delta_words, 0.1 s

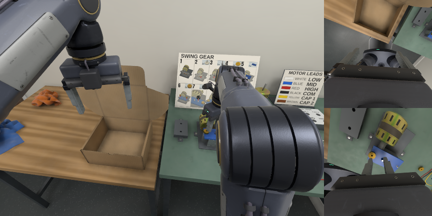R 208 433 402, 0 100 0, 90 0 44, 31. L -147 234 292, 0 100 0, 98 0 18, 110. Base. Camera 534, 0 64 77, 100 0 0

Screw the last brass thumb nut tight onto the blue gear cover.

R right 19 up 2 ccw 22 open 6 L right 0 tipaway 0 B500500500
